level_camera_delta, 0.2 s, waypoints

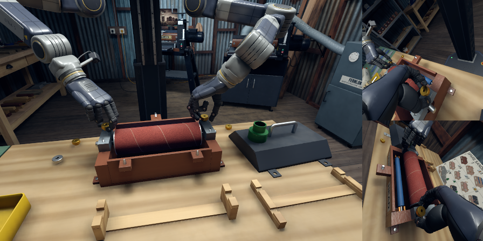R -223 278 480, 1 100 0, 89 -1 -45, 26, tips 15 27 125, 24 67 125, 5 68 125, -10 42 57, -22 41 52. L 75 278 532, 1 100 0, 94 -1 -35, 27, tips 15 -26 124, 24 -68 125, 7 -68 126, -10 -40 63, -22 -39 56. Base. Camera 397, 0 48 88, 100 0 0

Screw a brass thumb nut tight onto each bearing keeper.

R500500500499480500501t500500500i500500500m500499501r500500499l501500501 L500500501500480500499t500500500i500500500m500500500r500500501l500500502 B501500500
